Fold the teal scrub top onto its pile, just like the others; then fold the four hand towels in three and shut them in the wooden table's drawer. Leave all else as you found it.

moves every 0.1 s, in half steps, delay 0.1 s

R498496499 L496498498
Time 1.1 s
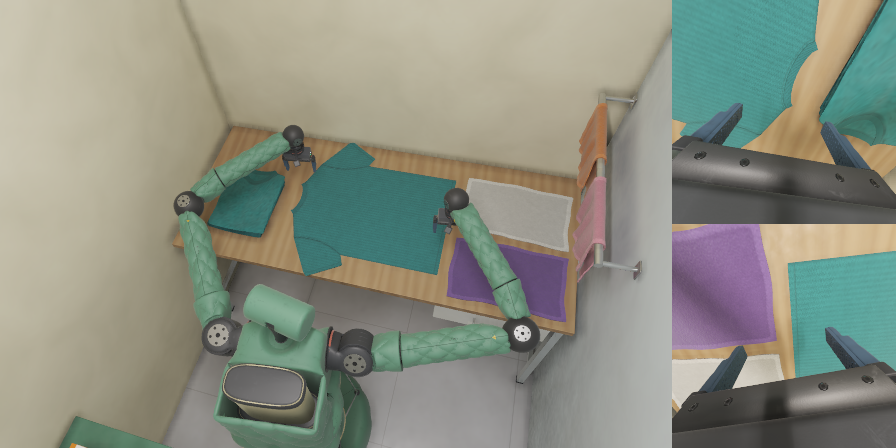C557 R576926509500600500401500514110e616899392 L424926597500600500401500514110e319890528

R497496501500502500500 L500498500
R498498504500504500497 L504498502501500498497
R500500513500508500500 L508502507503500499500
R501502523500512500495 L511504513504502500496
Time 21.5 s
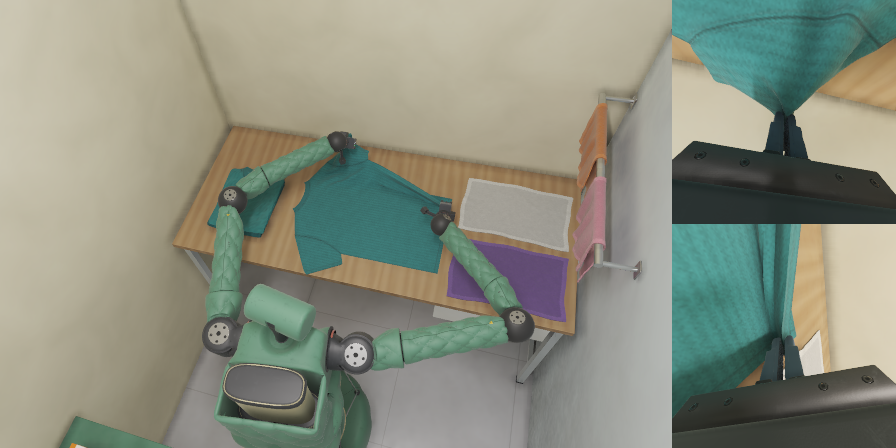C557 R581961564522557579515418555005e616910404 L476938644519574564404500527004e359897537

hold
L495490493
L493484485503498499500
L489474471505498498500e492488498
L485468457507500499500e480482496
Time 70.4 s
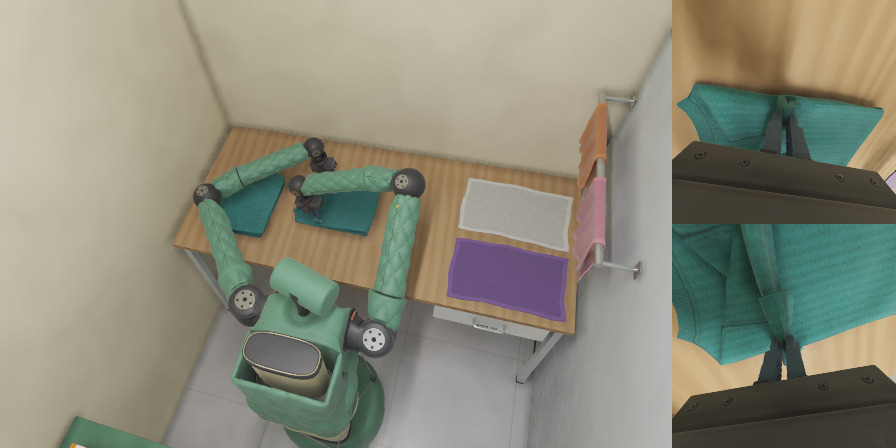C557 R440956554524597493593475474008e534853513 L454956604525597493593474474008e326914556

hold
hold
L501496498
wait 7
R498500499501500503500 L496500498501500503500
R495504502502500505500 L494504499503500506500e511492504
R490508501503500511500 L490508501505500512500e515492506
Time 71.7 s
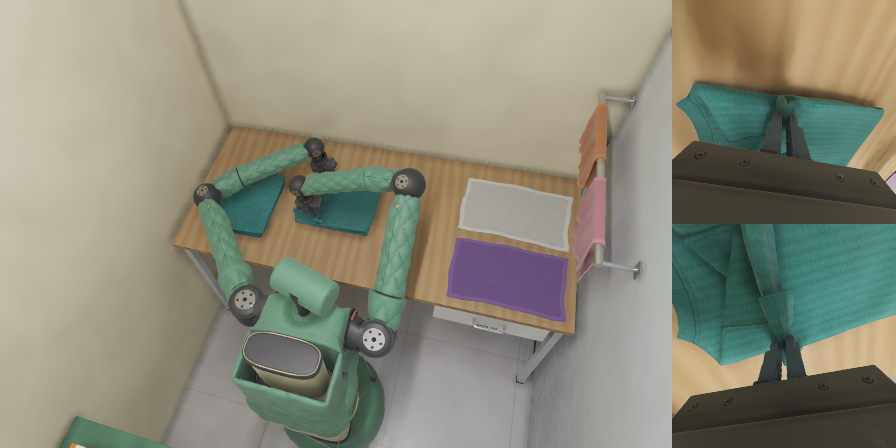C557 R439957554523597493594477473008e535854513 L453957604523597494594476474008e326912556

R486510501505500516500 L486508501505500516500e519496508
R485512503507500517500 L484510500505500516500
R485516503505500516500 L485512503505500516500
R483512502505500516500 L485512503505500516500
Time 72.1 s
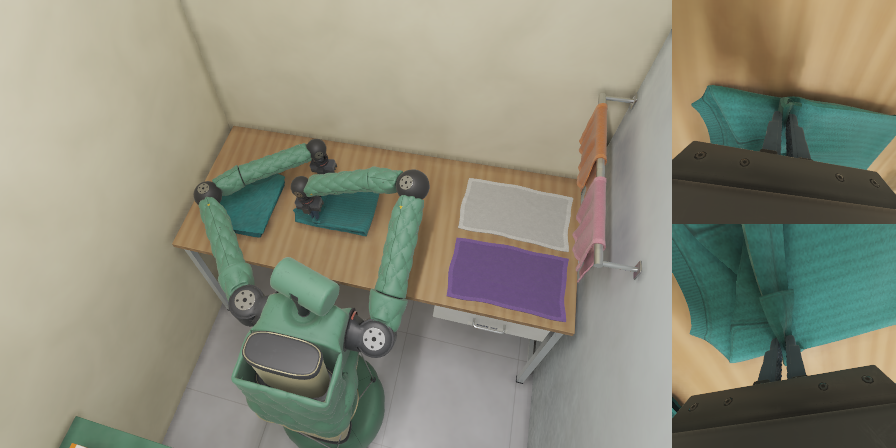C557 R436960555512599497595487473008e539858514 L450960605512599497595487473008e328910556

R485512503505500516500 L485512503505500516500
R488508500506500515500 L488508500504500514500
R491506500503500511512 L491504500503500511512
L495500497
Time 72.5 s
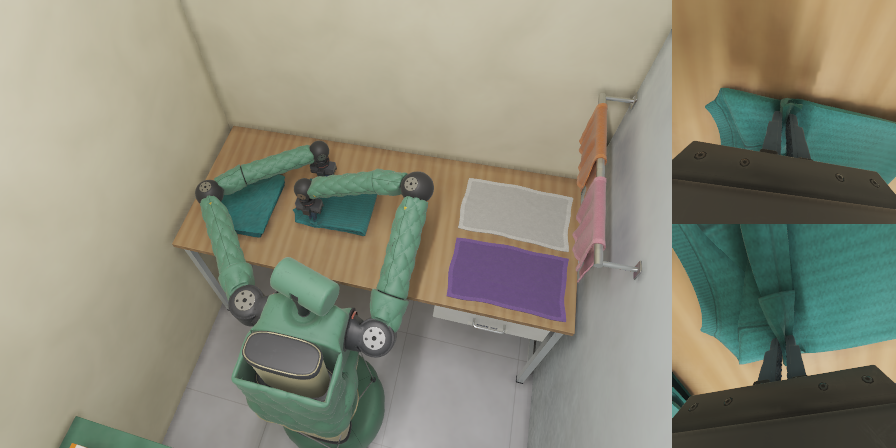C557 R433963556501600500596499473008e543862515 L447963606502600499596498473008e330909557

hold
hold
R501498498502500501520 L501498498502500501520
hold
